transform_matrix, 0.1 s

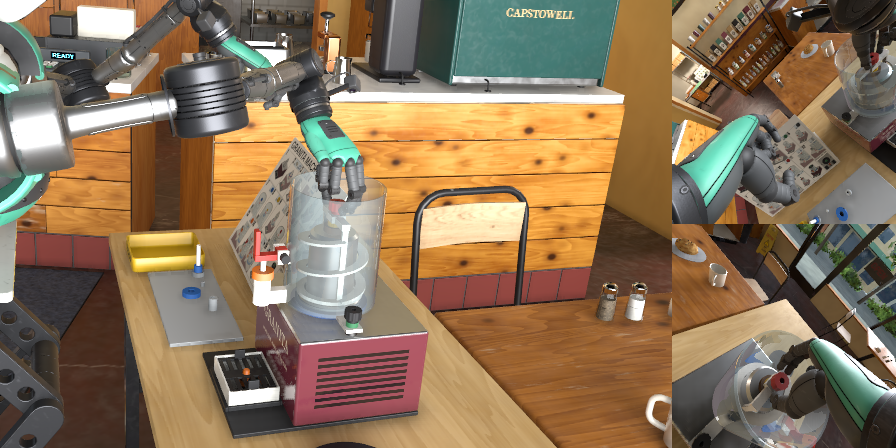R 561 -36 341, 1 1 -100, 35 -94 0, 34, tips 15 22 124, 24 71 125, 6 71 125, -10 40 66, -21 40 59. L 477 247 421, 0 0 -100, -98 18 0, 29, tips 16 -16 107, 16 -78 108, 6 -44 74, -10 -40 66, -22 -39 60. Base. Camera 117 -1238 790, 32 88 -36, 95 -32 8
right matrix: 0.936 0.352 0.007 0.561 0.352 -0.936 0.005 -0.036 0.009 -0.002 -1.000 0.341; gripper: 0.034; thumb: 0.015 0.022 0.124; index: 0.024 0.071 0.125; middle: 0.006 0.071 0.125; ring: -0.010 0.040 0.066; little: -0.021 0.040 0.059
left matrix: -0.183 -0.983 -0.005 0.477 -0.983 0.183 -0.001 0.247 0.002 0.005 -1.000 0.421; gripper: 0.029; thumb: 0.016 -0.016 0.107; index: 0.016 -0.078 0.108; middle: 0.006 -0.044 0.074; ring: -0.010 -0.040 0.066; little: -0.022 -0.039 0.060
base: 0.000 0.000 0.000

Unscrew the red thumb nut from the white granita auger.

right matrix: 0.985 0.175 0.009 0.559 0.175 -0.985 -0.005 -0.035 0.008 0.006 -1.000 0.340; gripper: 0.026; thumb: 0.015 0.026 0.124; index: 0.024 0.066 0.125; middle: 0.006 0.067 0.125
left matrix: -0.184 -0.983 -0.005 0.477 -0.983 0.184 -0.002 0.247 0.003 0.005 -1.000 0.421; gripper: 0.030; middle: 0.006 -0.043 0.074; ring: -0.010 -0.040 0.067; little: -0.021 -0.039 0.060
